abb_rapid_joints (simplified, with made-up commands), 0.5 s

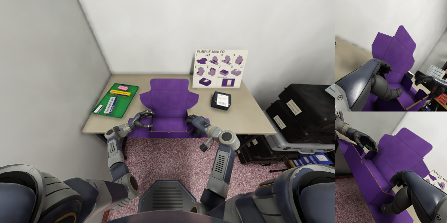R joints 74 -16 -51 112 40 -71 -65, 441 -142 872, 33 22 -92, 76 51 39, 71, tips 15 4 124, 21 91 125, 4 90 125, -12 90 122, -28 92 108. L joints -25 14 57 66 82 -86 -37, 484 97 887, -2 -99 -17, -94 8 -32, 61, tips 23 -13 125, 21 -88 125, 5 -89 125, -7 -94 121, -24 -93 108. Torso joints 605. Base. Head 0 52. Camera 103 0 1459, 62 0 -79, 0 -100 0
T_ROB_R: MoveAbsJ [74.5,-15.9,-51.3,111.6,40.3,-71.3,-64.7], v10, fine, tool0;
T_ROB_R: g_MoveTo 70.9;
T_ROB_R: Set_thumb [15.0,4.2,124.3];
T_ROB_R: Set_index [20.8,90.6,125.4];
T_ROB_R: Set_middle [4.1,89.7,125.4];
T_ROB_R: Set_ring [-12.3,90.1,121.8];
T_ROB_R: Set_little [-27.7,92.0,108.2];
T_ROB_L: MoveAbsJ [-24.6,14.3,57.1,66.3,82.3,-86.0,-36.7], v10, fine, tool0;
T_ROB_L: g_MoveTo 60.8;
T_ROB_L: Set_thumb [23.0,-12.8,124.9];
T_ROB_L: Set_index [20.9,-88.2,125.3];
T_ROB_L: Set_middle [4.8,-89.1,125.1];
T_ROB_L: Set_ring [-7.3,-94.1,121.2];
T_ROB_L: Set_little [-23.7,-93.0,107.6];
Set_torso [604.6];
Set_base [0.0,0.0,0.0];
Set_head [0.0,52.0];

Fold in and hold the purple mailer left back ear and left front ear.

T_ROB_R: MoveAbsJ [74.8,-13.9,-52.6,109.9,42.0,-70.2,-64.2], v20, fine, tool0;
T_ROB_R: g_MoveTo 70.6;
T_ROB_R: Set_thumb [15.0,4.0,124.3];
T_ROB_R: Set_index [20.8,89.7,125.9];
T_ROB_R: Set_ring [-12.3,89.8,121.8];
T_ROB_R: Set_little [-27.5,92.4,108.4];
T_ROB_L: MoveAbsJ [-24.0,14.5,57.1,64.0,80.9,-85.9,-36.7], v30, fine, tool0;
T_ROB_L: g_MoveTo 69.5;
T_ROB_L: Set_thumb [15.1,-4.7,124.7];
T_ROB_L: Set_index [20.8,-88.4,125.3];
T_ROB_L: Set_middle [3.7,-89.3,125.1];
T_ROB_L: Set_ring [-12.4,-90.0,121.6];
T_ROB_L: Set_little [-28.5,-92.4,107.9];
Set_torso [603.5];
